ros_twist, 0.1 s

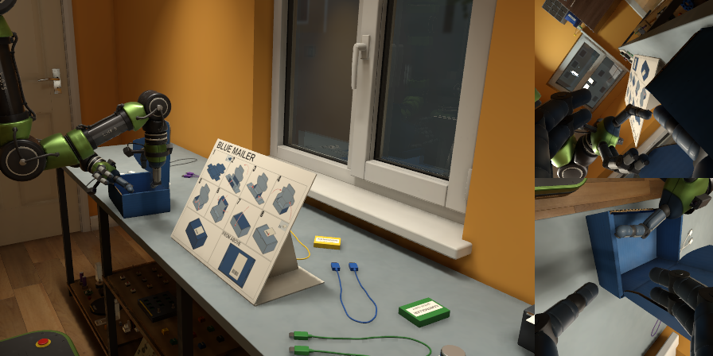R 448 -162 144, 11 65 -75, 9 74 66, 53, tips 0 -36 145, 12 34 146, -12 35 147. L 373 -98 107, 3 -100 -9, 82 8 -57, 64, tips 0 40 145, 12 -41 147, -12 -41 146. Base. Camera -60 -1471 533, 56 78 -28, 82 -57 2

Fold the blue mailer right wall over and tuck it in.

right_twist: {linear: {x: 0.008, y: -0.014, z: 0.003}, angular: {x: 0.22, y: -0.05, z: 0.05}}
right_gripper: {position: 0.053}
right_thumb: {thumb_x: 0.000, thumb_y: 0.000, thumb_z: 0.000}
right_index: {index_x: 0.000, index_y: 0.000, index_z: 0.000}
right_middle: {middle_x: 0.000, middle_y: 0.000, middle_z: 0.000}
left_twist: {linear: {x: 0.004, y: -0.006, z: 0.045}, angular: {x: 0.00, y: 0.00, z: 0.00}}
left_gripper: {position: 0.072}
left_thumb: {thumb_x: 0.000, thumb_y: 0.000, thumb_z: 0.000}
left_index: {index_x: 0.000, index_y: 0.000, index_z: 0.000}
left_middle: {middle_x: 0.000, middle_y: 0.000, middle_z: 0.000}
cmd_vel: {linear: {x: 0.000, y: 0.000}, angular: {z: 0.00}}
